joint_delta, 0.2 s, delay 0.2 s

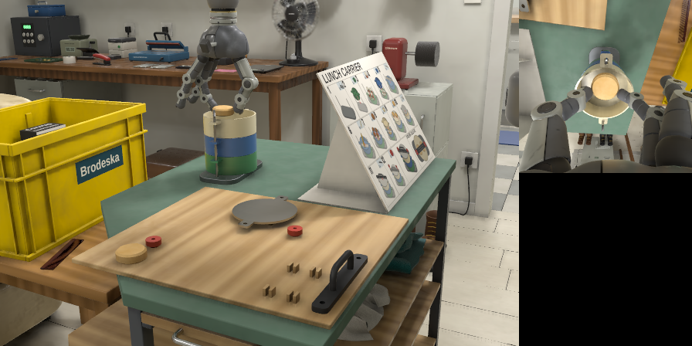R joints 8 57 8 58 -28 75 -27, 785 -56 174, 3 0 -100, 100 9 3, 42, tips 0 -35 176, 30 100 174, 0 30 178, -30 105 172. Torso joints 758. Base. Camera 59 1044 415, 48 -83 -30, -87 -50 -2

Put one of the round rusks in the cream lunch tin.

R500505500506503487506486t500505498i500500500m500493498r500506496 B500500500
